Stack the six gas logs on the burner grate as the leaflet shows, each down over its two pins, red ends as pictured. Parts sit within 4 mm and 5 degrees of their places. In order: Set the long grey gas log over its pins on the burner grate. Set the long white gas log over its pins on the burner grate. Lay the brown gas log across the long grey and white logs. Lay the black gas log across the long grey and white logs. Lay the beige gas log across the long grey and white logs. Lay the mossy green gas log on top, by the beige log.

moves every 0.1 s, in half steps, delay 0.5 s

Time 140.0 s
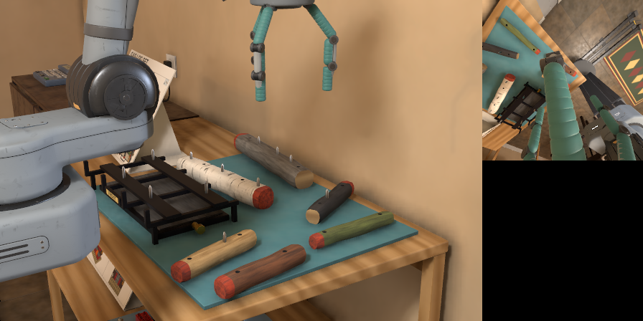C519 R514555495499600501548501412128e464474465

hold
B500503500
B500510500
B500521500
B500532500
B500542501
B500550501
B501557500
B501561500
B500565501
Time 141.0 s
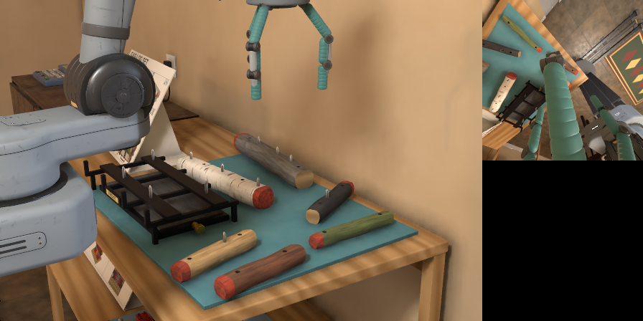C519 R511555501499600501548501412128e461474472

B500567501
B500568500
B501567500
B501563501
B500558501
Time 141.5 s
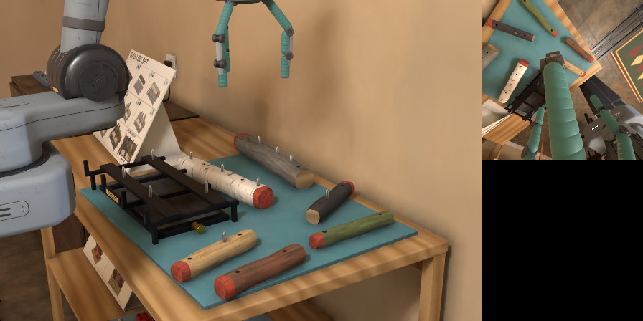C519 R497555526499600501548501412128e449474493

B500552500
B501546500
B501536500
B500526500
B500516500
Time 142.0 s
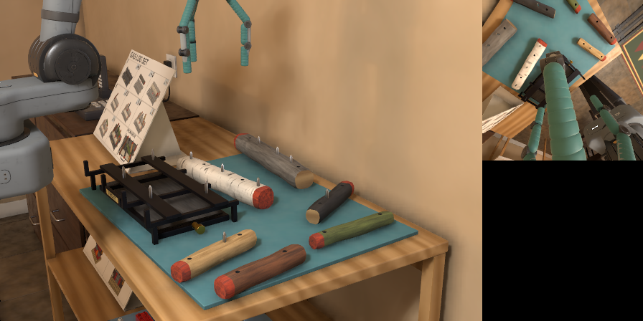C519 R478555561499600500548501413128e429474530

hold
hold
hold
hold
hold
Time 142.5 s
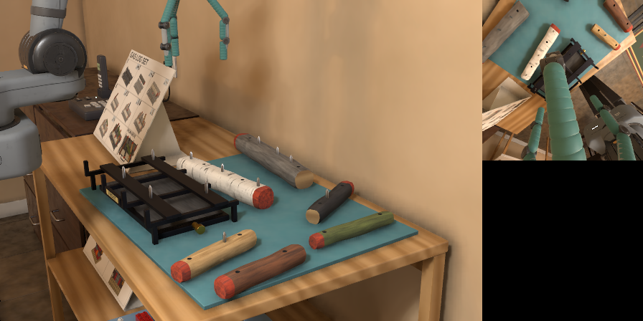C519 R469555576500600500548500412128e420474546

hold
hold
hold
R507510507500500500478
R516522518500496500500
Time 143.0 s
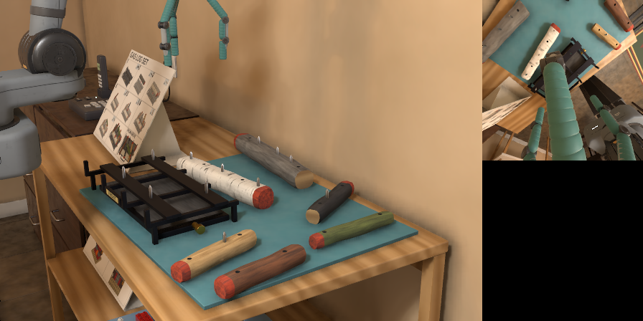C519 R470555576499600501548501412128e420474546

R531540534499480501500
R543554547497460500500
R546562550494442500500
R545558549494432500500
R540552544496428498500
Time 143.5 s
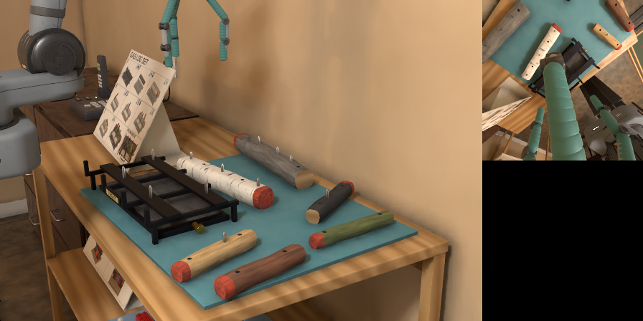C519 R471556577499600501549501413126e421474547

R538550541496428496500
R537546537496428496500
R537544537496426496500
R535542536497428494500
R532542535497428494500
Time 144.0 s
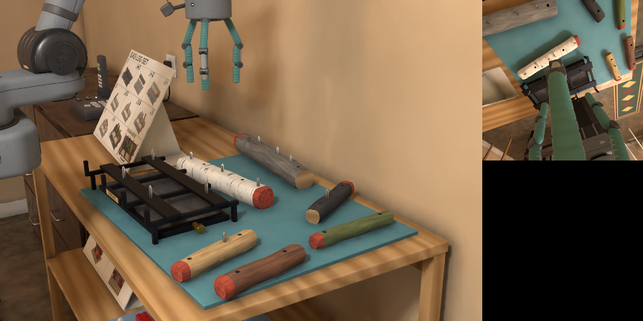C519 R482572590499600495586498449106e438481560

R532540535497428494500
R535540536499428493500
R535542536499428493500
R534544537500428492500
R532546538502430493500
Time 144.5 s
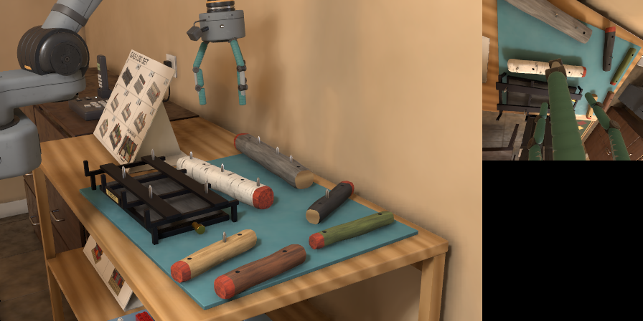C519 R492584600507600493599494514106e446489568

R534546540502430493500
R538552541503430494500
R540556544503430494500
R545562546503436494500
R540562547504448496500
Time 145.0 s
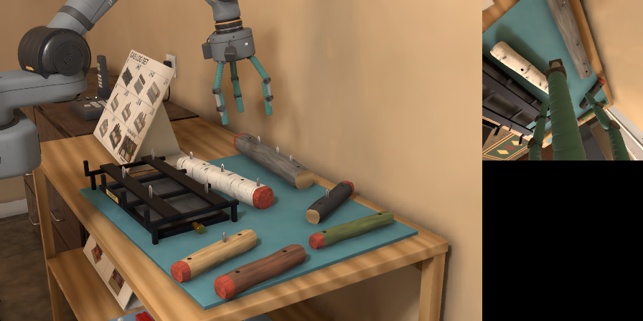C519 R501596610516599500568489573106e451496573

R532550535504468496500
R520532522503486497500
R508514509
hold
hold
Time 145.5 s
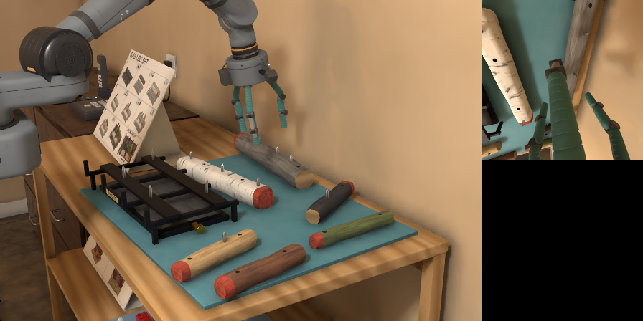C519 R511611621516598511514486598106e461512577

hold
R501508507
R498518515
R494534529501502501500
R494546541503502500500
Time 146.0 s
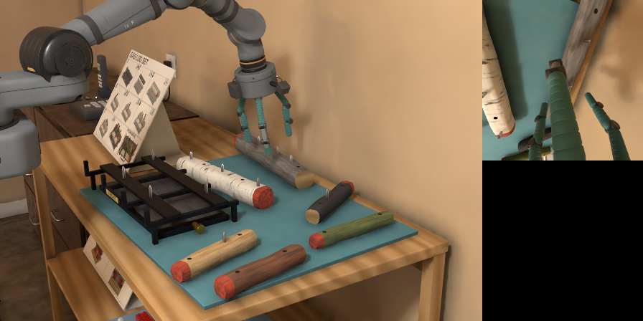C519 R514616624517598514508485599106e463517578

R495554542503500500500
R497556538503500500460
R500544524501500499460
R502528511501500499460
R504512504501500499460
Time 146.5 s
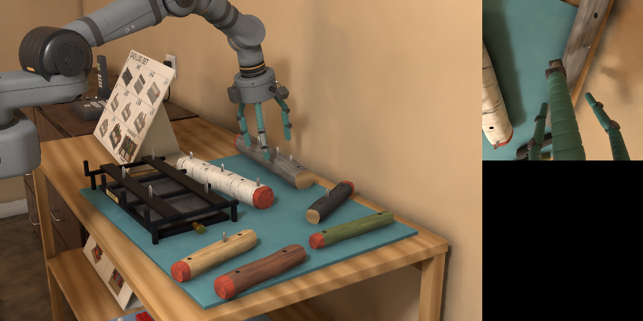C519 R513622630516598514509484598106e463524583

R501504501500500500460
R500500500500500500460
R500500500500500500460
R500500500500500500490
R500500500500500500490
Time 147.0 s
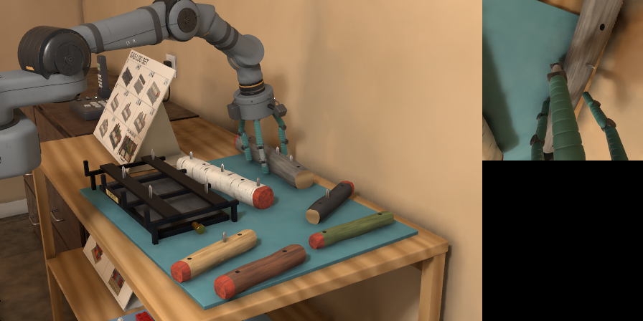C519 R513632636516598515509483598091e463534587

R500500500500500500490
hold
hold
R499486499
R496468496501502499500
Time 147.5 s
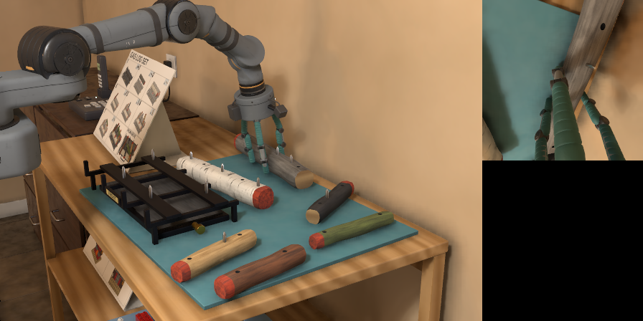C519 R513632636516598515509483598077e463535587

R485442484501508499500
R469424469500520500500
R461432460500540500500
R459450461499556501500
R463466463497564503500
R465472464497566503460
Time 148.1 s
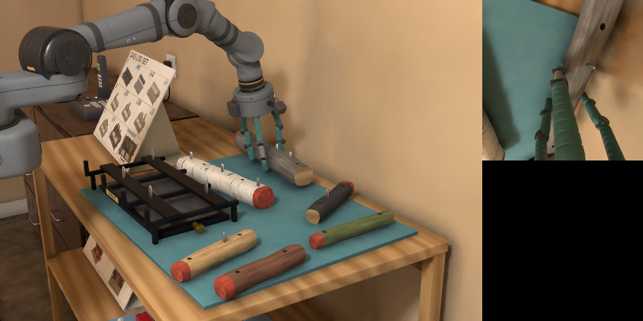C519 R512628635516597515510483598078e463532586

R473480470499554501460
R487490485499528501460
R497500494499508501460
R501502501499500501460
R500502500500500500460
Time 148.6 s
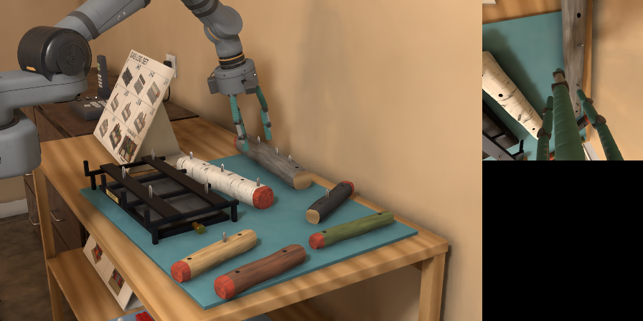C519 R502613624522597506556482581066e453508583

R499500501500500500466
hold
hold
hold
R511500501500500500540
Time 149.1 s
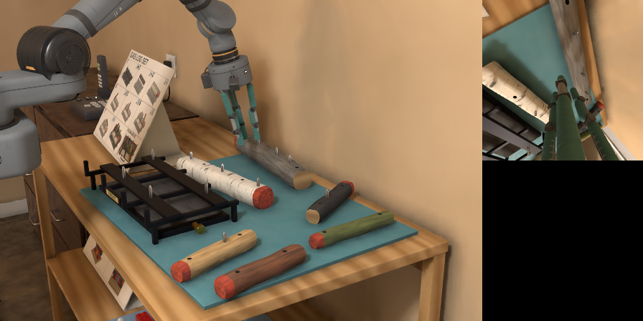C519 R500611622522598503566483573029e452506583

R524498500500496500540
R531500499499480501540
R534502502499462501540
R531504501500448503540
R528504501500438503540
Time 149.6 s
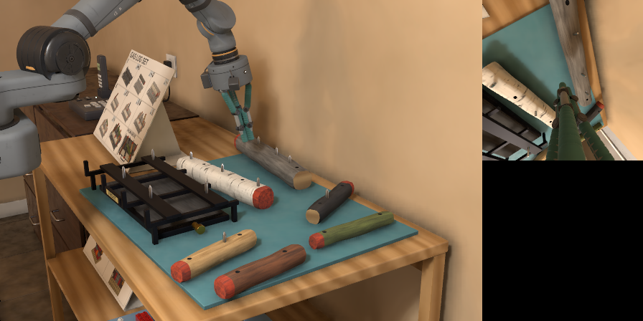C519 R501611623522598503566483573003e452507584

R527508500497440503540
R524510502499448501540
R520516504499468501540
R515518502500488500540
R508512503501496499535
